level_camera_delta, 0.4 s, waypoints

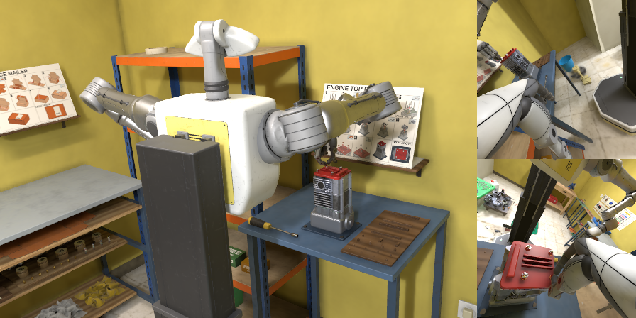R 286 575 1619, 2 100 0, -94 2 -35, 0, tips 18 41 122, 20 60 124, 7 48 68, -12 47 60. L -192 701 1605, 0 100 0, -93 0 36, 74, tips 9 10 133, 16 -112 134, 6 -47 81, -11 -43 72. Base. Camera 817, -2 31 95, 100 8 0

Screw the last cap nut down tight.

R502502498501598500500t502513494i501489495m500500500r500500500 L500500500500500500501t500500500i500500500m500500500r500500500 B500500500
